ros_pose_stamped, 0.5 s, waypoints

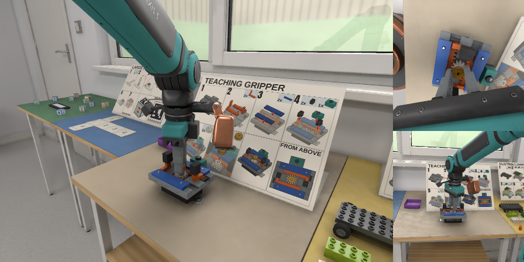R 554 -38 78, 0 0 -100, 100 1 0, 23. Camera 78 -177 351, 92 19 -35, 20 -98 -1
pose: {position: {x: 0.5542, y: -0.0376, z: 0.0781}, orientation: {x: -0.704, y: -0.710, z: -0.003, w: 0.000}}
gripper: {position: 0.0233}

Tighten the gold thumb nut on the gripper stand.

pose: {position: {x: 0.5543, y: -0.0381, z: 0.0780}, orientation: {x: -0.945, y: -0.328, z: -0.001, w: 0.003}}
gripper: {position: 0.0003}
